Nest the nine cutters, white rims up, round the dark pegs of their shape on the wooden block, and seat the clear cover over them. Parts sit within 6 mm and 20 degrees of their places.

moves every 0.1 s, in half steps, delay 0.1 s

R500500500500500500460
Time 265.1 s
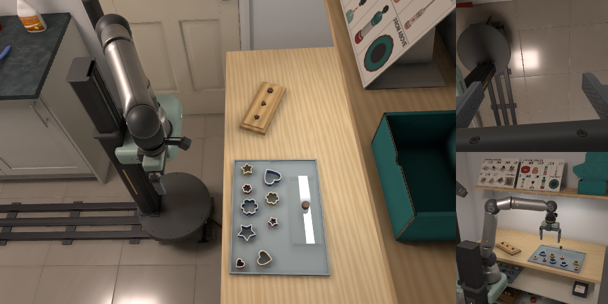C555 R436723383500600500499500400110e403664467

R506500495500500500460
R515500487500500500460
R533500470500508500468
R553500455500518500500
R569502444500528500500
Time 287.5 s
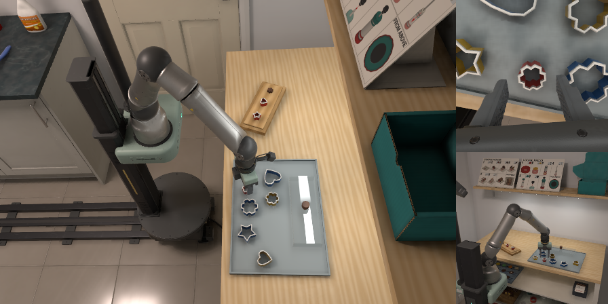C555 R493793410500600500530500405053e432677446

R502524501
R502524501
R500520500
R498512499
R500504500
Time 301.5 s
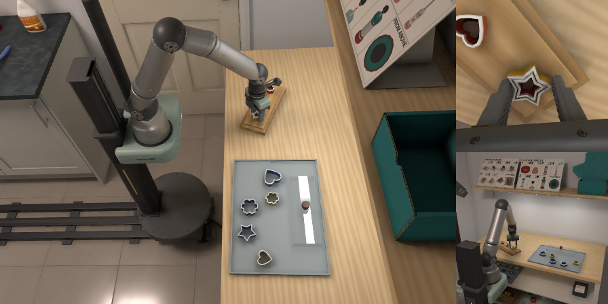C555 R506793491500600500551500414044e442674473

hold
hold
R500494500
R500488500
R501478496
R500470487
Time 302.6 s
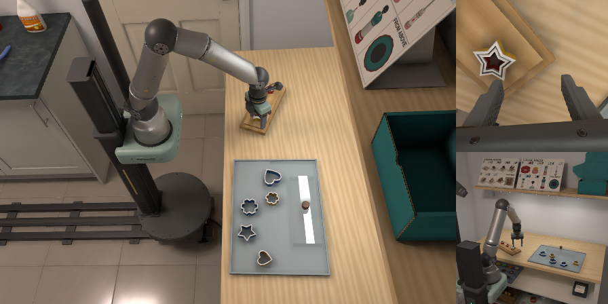C555 R506787476499600500550501414064e436672468

R498500395498504499500
R498500395
R498500395500502500500
R501500394500502500500
R499500393498504499500
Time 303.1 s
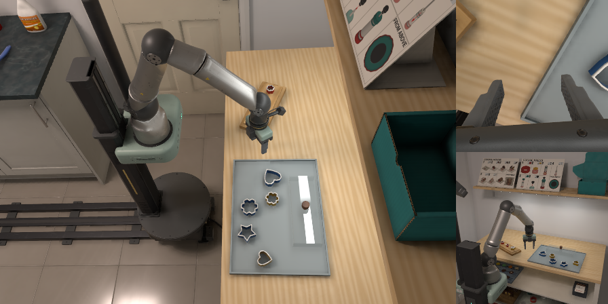C555 R506787450499600500549501413064e435674459

R498502395
R498500395500502500500
R500500396500502500500
R498500395499504502500
R499500393
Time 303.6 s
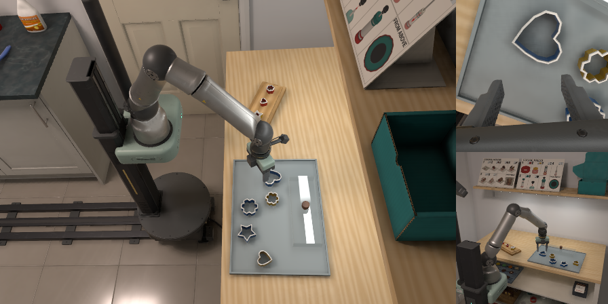C555 R506787417500600501546501411064e436679447

R500502396498502499500e503530447
R498500395498502499500
R498500395500504500500
R500500396
R501500394498502499500
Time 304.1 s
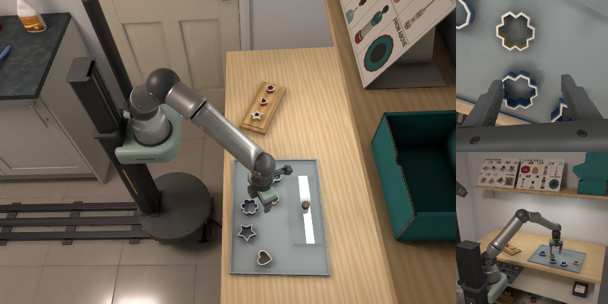C555 R505787390499600500544500410064e439688432

R499502393498502499500
R500502396498502499500
R499504400498504499500
R497508412
R498516430
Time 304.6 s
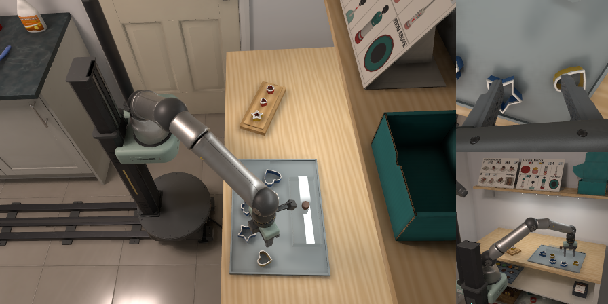C555 R505787358500600500541500409064e442704418

R500524452
R501524473
R501518488
R501510498
R500502500500500500500
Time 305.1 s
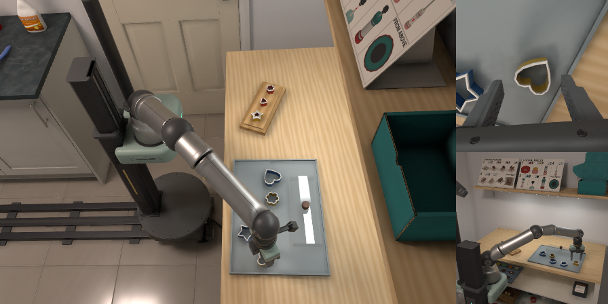C555 R505793346500600500541500409064e445715411

R500500500
hold
hold
R500508500
R499516502
R499524502
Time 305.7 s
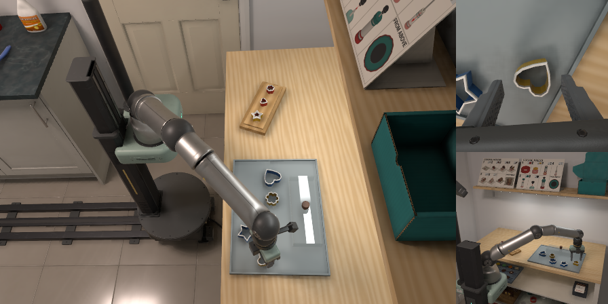C555 R505794346500600500541500409064e445716411

R500526500
R500520500
R500512500
R500506500
hold
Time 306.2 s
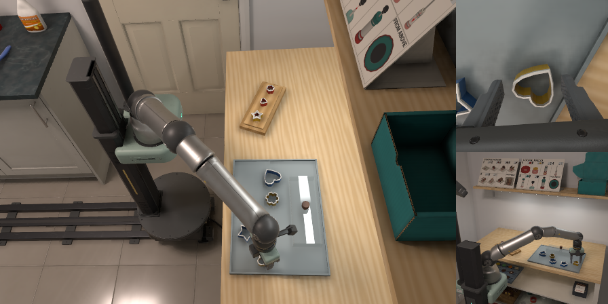C555 R505799347500600500541500409064e446717410

hold
hold
R500498500500500500460
R500498500500500500460
R500500500500500500460
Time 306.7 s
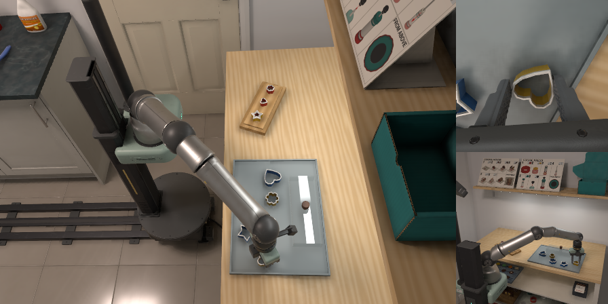C555 R505799347500600500541500409047e446717410

R500502500500500500490
R500494500500500500490
R502480501500500500490
R501466518
R502456547
R505460572500502500500
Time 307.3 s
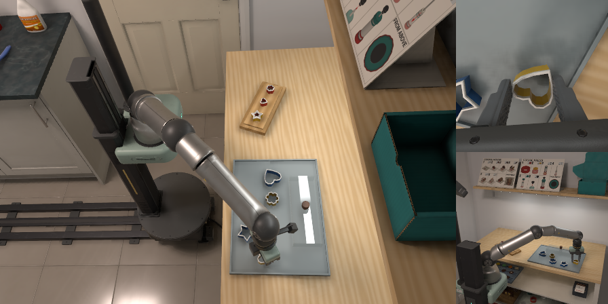C555 R505796347500600500541500409044e445714412

R506480593
R506494603500502500500
R506498606500504500500
R505498605502504501500e487452546
R505500605502504501500
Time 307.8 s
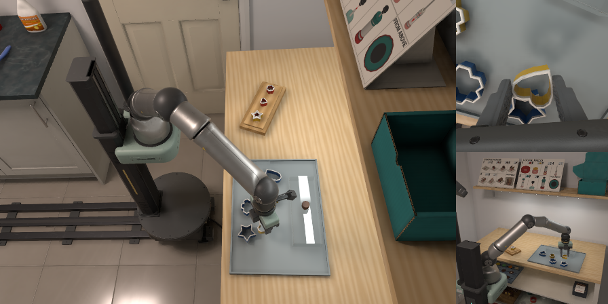C555 R507790374500600499539499408044e442695426

R505500605
R508500607503504500500
R506500606
R505498605500504500500
R506498603
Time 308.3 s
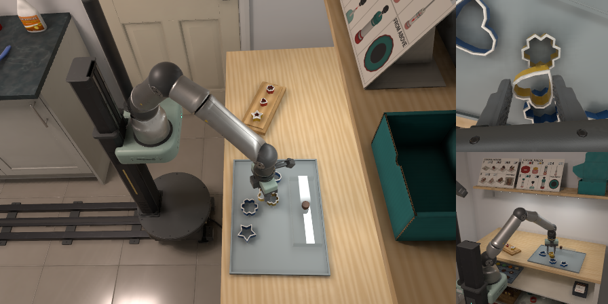C555 R508790403500600500536500407044e440684439

R506500606500504500500
R506500606502504501500
R505500605502504501500
R506500603
R506496606500502500500
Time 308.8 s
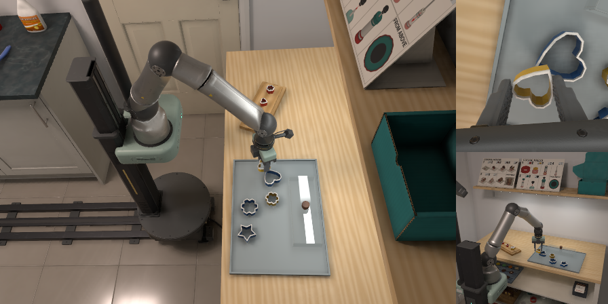C555 R510790433500600500532500405044e440678453

R506490606500504500500
R506480603500504500500
R506474601502504501500
R506472601
R506480603500504500500
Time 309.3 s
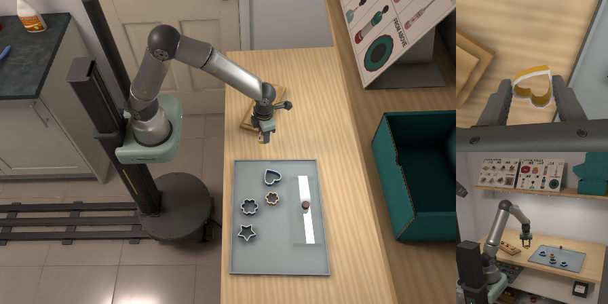C555 R511786462500600500529500404044e438674466

R506490606
R506498606500502500500
R506500603502504501500
R505500598e518506522
R505502588501502498500
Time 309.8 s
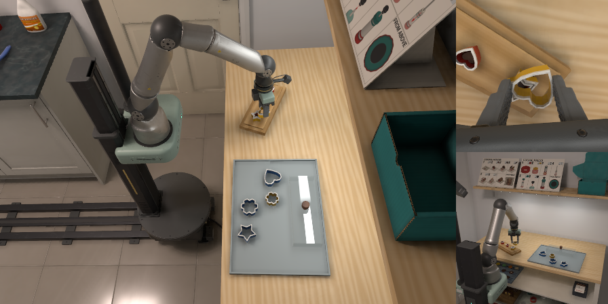C555 R513783492499600500525500403044e440673476

R505504575501502498500
R503506558
R502508537
R501508518
R501506508
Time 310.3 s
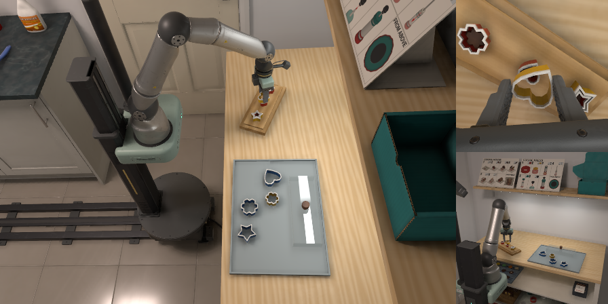C555 R514784510500600500524500403044e445675481

hold
hold
hold
R500506500
R500514500
R500516500
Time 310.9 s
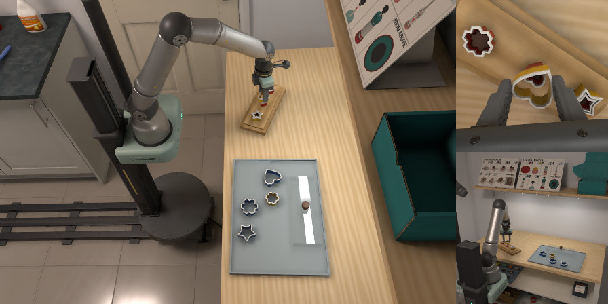C555 R514786511500600500524500403044e446676481

R500514500
R500516500
R500518500
R500518500
R500516500
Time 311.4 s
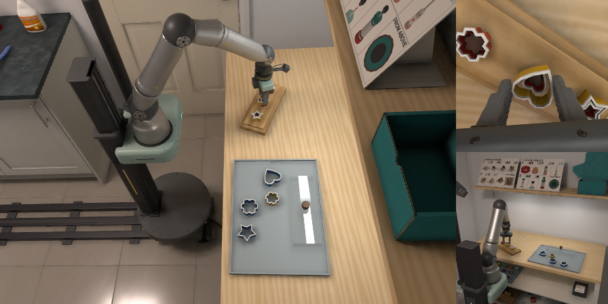C555 R514790511500600500524500403044e448677482

R501512498
R500508500
R500504500
hold
hold
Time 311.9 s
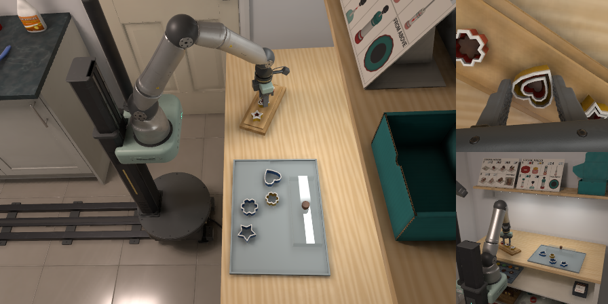C555 R514793511500600500524500403044e450678482

R500500500500500500521
hold
hold
hold
R500496500
R500488500
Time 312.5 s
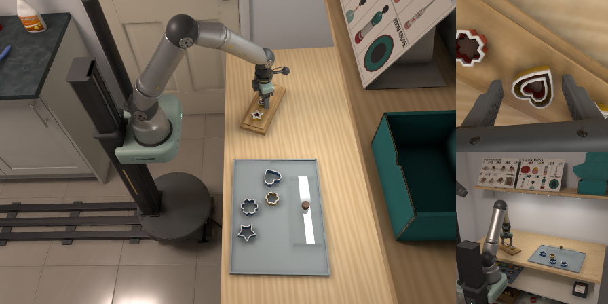C555 R514793511500600500524500403065e450678482

R499478494
R499468484
R501472460
R502488428
R501498404
